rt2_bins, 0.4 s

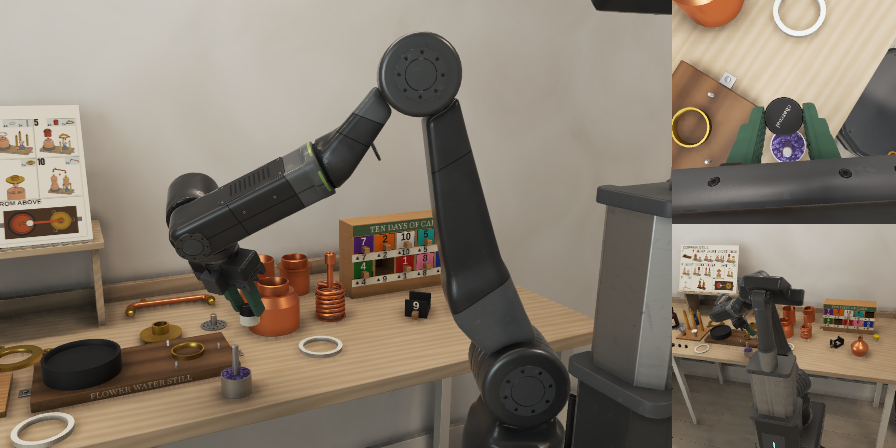R 382 301 144, 29 -41 -86, -81 -59 0, 32. Base. Camera -537 546 506, 89 -39 -23, -41 -91 0

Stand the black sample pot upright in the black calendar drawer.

0 128 128 128 128 128 128 191 143 37 129
